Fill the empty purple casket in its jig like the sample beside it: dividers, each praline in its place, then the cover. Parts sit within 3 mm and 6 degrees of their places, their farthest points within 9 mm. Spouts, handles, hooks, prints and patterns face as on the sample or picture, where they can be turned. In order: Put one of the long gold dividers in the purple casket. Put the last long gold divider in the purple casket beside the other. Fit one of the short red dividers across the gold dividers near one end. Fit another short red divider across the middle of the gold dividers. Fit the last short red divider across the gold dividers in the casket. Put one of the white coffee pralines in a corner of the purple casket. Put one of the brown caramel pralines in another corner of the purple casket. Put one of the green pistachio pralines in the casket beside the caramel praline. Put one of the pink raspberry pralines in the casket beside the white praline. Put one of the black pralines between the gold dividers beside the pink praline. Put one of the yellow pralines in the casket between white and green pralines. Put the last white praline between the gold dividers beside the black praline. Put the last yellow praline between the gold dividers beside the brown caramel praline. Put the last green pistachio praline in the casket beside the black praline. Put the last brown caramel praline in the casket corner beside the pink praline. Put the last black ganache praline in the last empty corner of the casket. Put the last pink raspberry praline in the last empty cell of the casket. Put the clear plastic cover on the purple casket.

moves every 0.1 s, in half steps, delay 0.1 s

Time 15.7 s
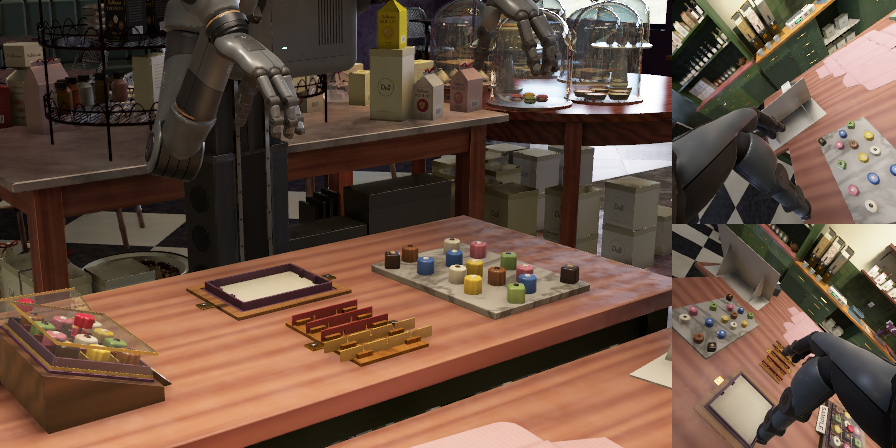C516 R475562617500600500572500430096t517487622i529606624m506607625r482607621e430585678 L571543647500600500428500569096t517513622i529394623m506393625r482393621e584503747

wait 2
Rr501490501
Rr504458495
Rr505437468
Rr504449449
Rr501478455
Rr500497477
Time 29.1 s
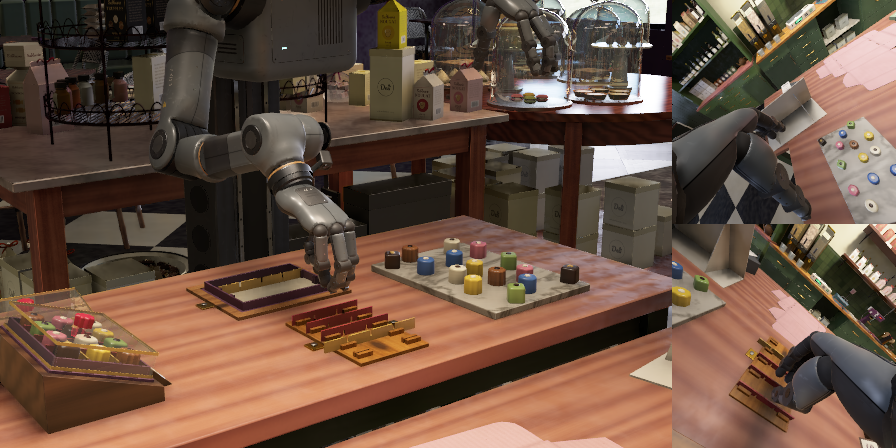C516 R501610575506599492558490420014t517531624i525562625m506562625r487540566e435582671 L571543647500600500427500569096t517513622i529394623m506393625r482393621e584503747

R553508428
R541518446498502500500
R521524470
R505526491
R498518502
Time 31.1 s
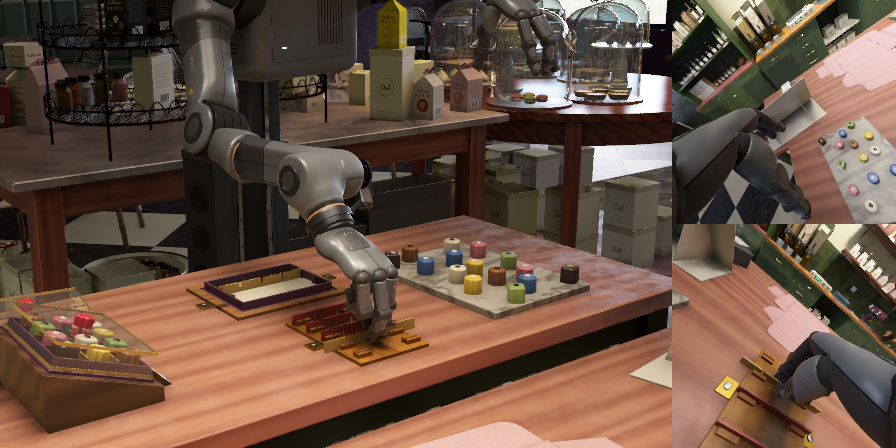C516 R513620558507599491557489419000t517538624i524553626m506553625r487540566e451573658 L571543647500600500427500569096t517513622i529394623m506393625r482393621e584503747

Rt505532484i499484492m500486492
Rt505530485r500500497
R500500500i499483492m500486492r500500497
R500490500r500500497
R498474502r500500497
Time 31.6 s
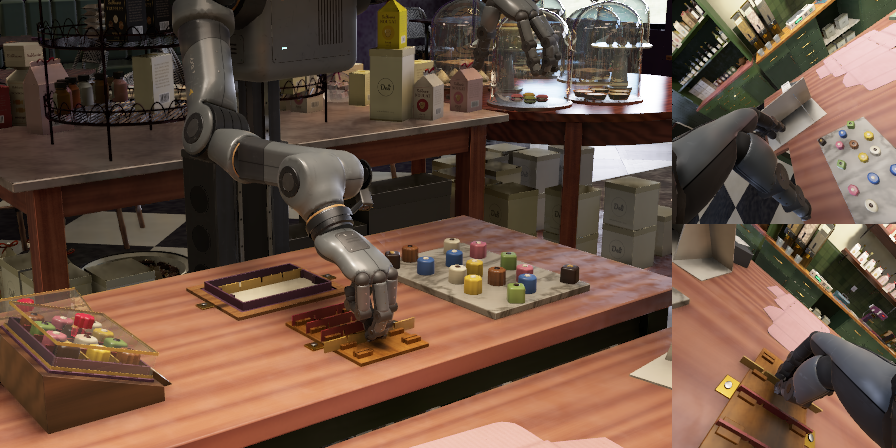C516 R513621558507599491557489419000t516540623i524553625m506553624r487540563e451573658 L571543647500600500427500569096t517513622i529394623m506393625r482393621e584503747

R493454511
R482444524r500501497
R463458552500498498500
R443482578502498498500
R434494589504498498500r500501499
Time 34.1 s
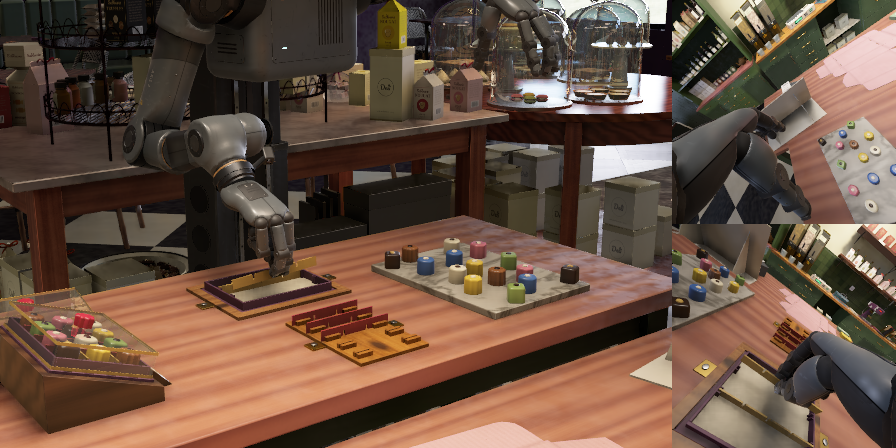C516 R478615607512599494558488420000t516540623i524553625m506553624r487542557e414586705 L571544646500600500427500569096t517513622i529394623m506393625r482393621e584503747

R500502500
hold
hold
R500504500500500502500
R500508500
R500508500
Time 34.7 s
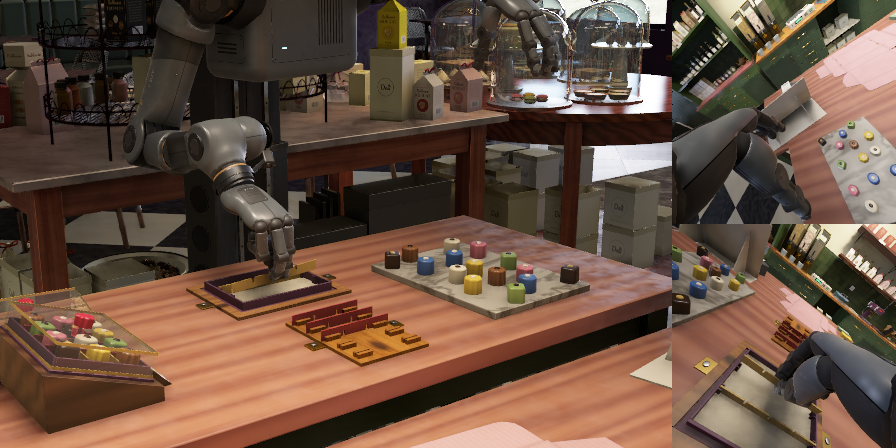C516 R478616607512599494558488420000t516540623i524553625m506553624r487542557e415586705 L571544646500600500427500569096t517513622i529394623m506393625r482393621e584503747

R498506500
R498506498
R498504498
hold
hold
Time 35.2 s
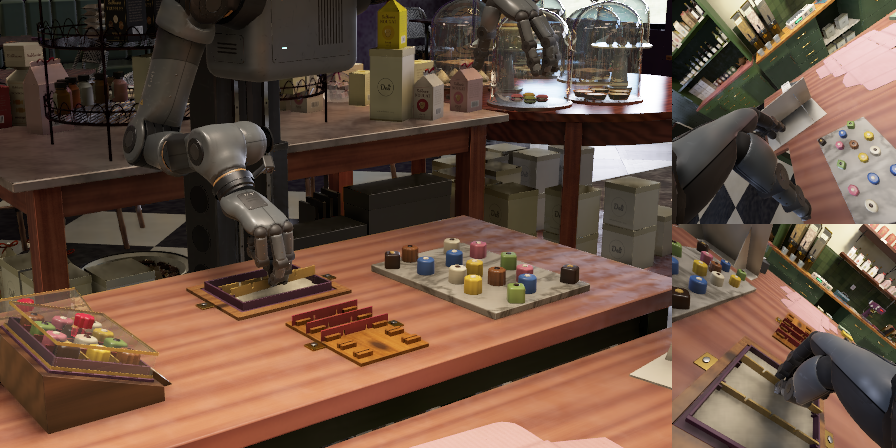C516 R478618606511599494558489420000t516540623i524553625m506553624r487542557e415586705 L571543646500600500427500569096t517513622i529394623m506393625r482393621e584503747

R500504500498500502500
R500508500
R500510502498502502500
R502508502496502504500
R502510502497500506500i499482492m500487493r500501499
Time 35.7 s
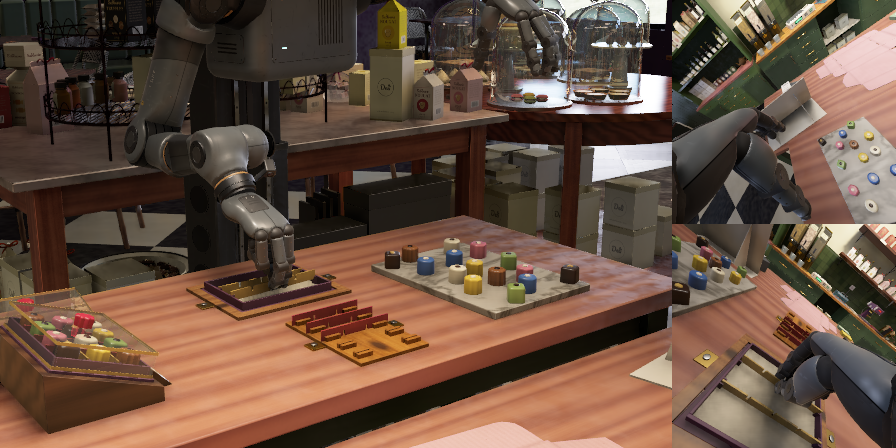C516 R478620607509599493558489419000t516540623i524553625m506553624r487542557e415586706 L571543646500600500427500569096t517513622i529394623m506393625r482393621e584503747

R502508502496500504500
R502506502498500502500
R500504502
hold
R500504500 L500500500
hold
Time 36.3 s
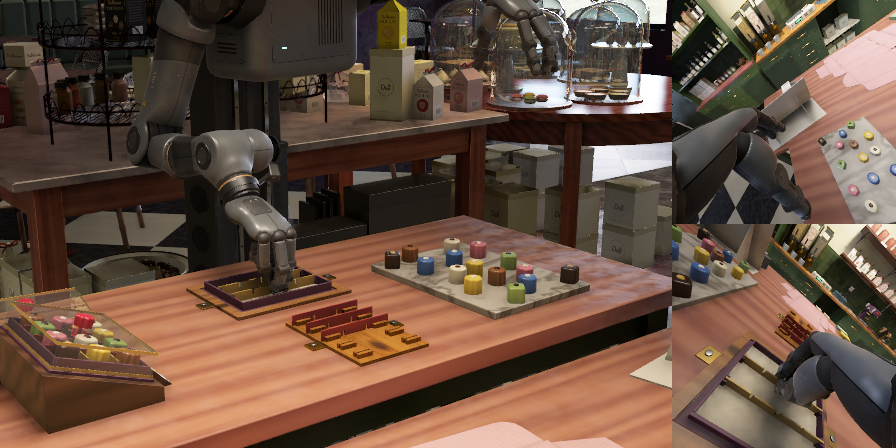C516 R478621607507599491558489420000t516541623i524553625m506553624r486543556e416586707 L571543647500600500427500569096t517513622i529394623m506393625r482393621e584503747

hold
R500502500t503515494i499490496m500493496
R500500500t500499500i500499500m500499500
Ri500501500m500501500
Rt500499500i500502500m500502500
Rt500499500i500502500m500502500
Rt500498500i500502500m500502500
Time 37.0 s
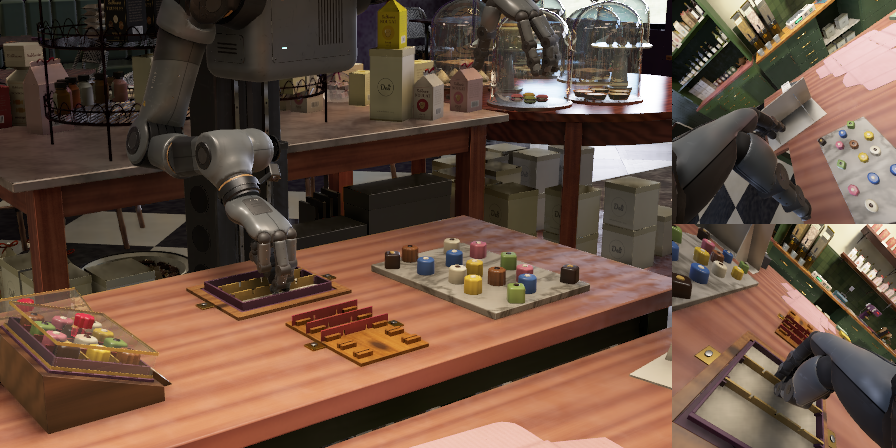C516 R478621607507599491558489420000t516539623i524555625m506555625r486543556e416586706 L571543647500600500427500569096t517513622i529394623m506393625r482393621e584503747

Rt500492500i501510499m500507499r500499504
R500498500t500490501i501507500m500506500r500497506
R500490500t500489501i500505500r500498507
R500478500t500491501r500499506
R505460493t500499500r500500504
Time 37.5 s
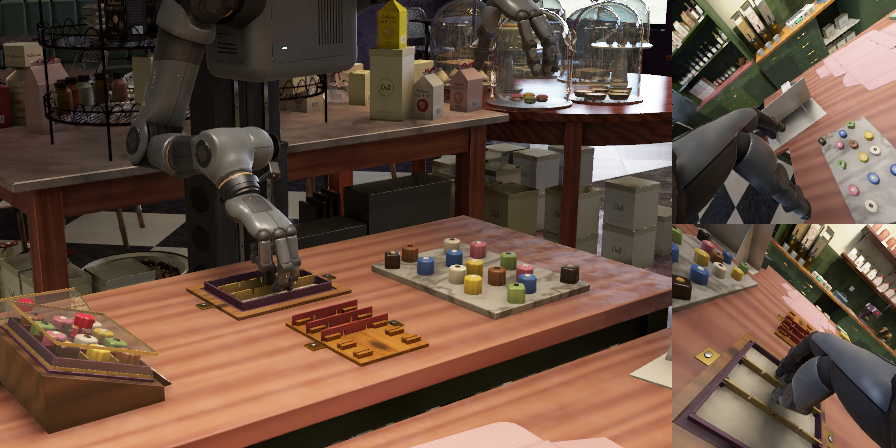C516 R478620607507599491558489420017t517529624i525563625m506562624r487540563e416586706 L571543647500600500427500569096t517513622i529394623m506393625r482393621e584503747

R514448481t500503500r500500503
R532458455t500505500i500499499
R547480431
R556492418
R558496416500502500500
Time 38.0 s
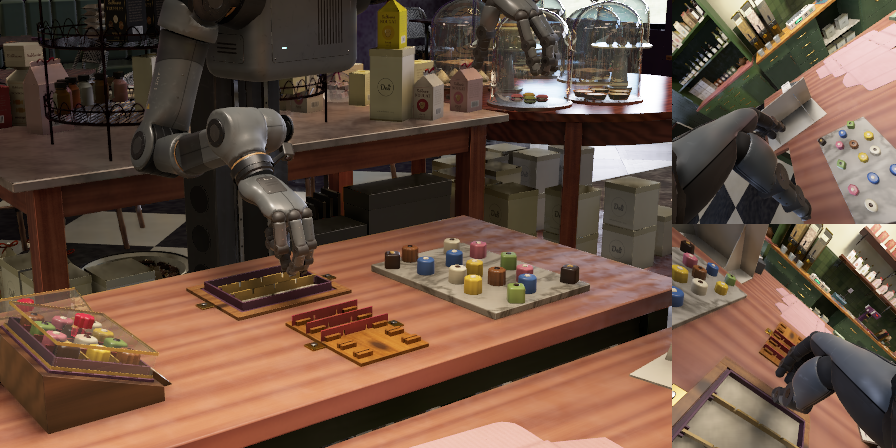C516 R486611596507599491558489420014t517531624i525562624m506562625r487540566e420587694 L571543647500600500427500569096t517513622i529394623m506393625r482393621e584503747

R558496416
R556496418
R556494418
R554498420498502500500
R546510435
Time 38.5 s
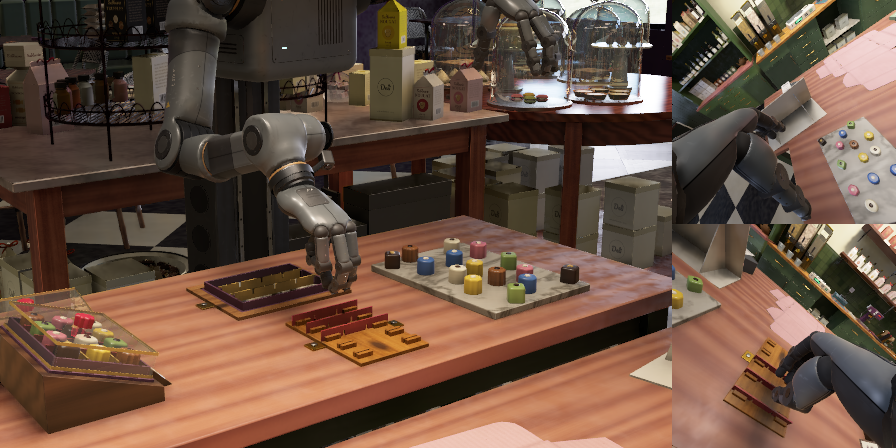C516 R501610573506599492558490419014t517532624i525562624m506562625r487540567e436582672 L571543647500600500427500569096t517513622i529394623m506393625r482393621e584503747

R534520454
R518524476
R505522493
R498516502
R498506502
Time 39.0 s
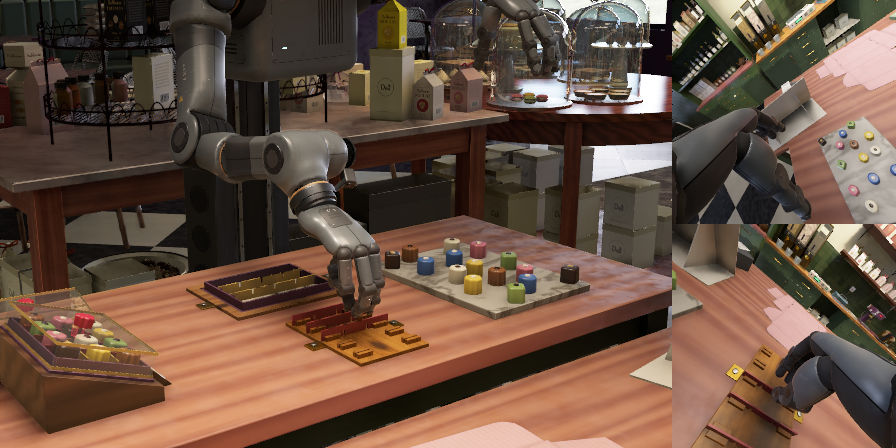C516 R507615564506599491557489419014t517532624i525562624m506562625r487540567e444578663 L571543647500600500427500569096t517513622i529394623m506393625r482393621e584503747

hold
hold
R500508500
R502514500
R502518502
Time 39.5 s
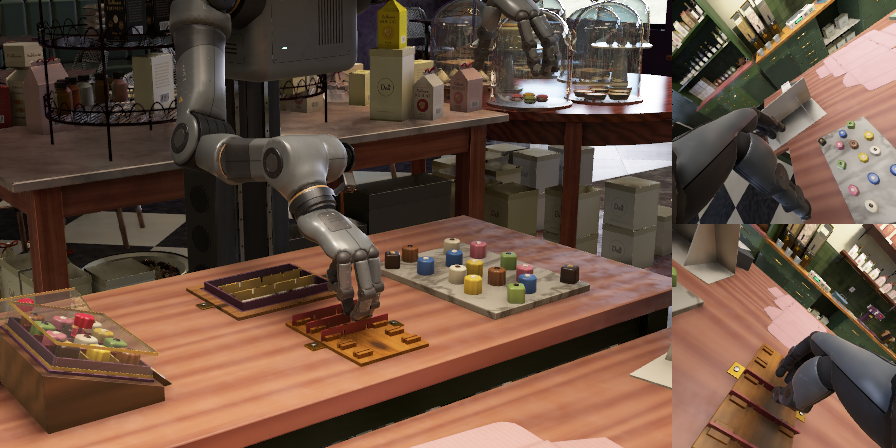C516 R507616564506599491557489419014t517532624i525562624m506562625r487540567e444578664 L571543647500600500427500569096t517513622i529394623m506393625r482393621e584503747

R500520500t500502500i500499500m500497500
R500518500t500505500i500496500m500495500
R500514500m500495500
Rt500505500i500496500m500495500
Rt500505500i500496500m500495500
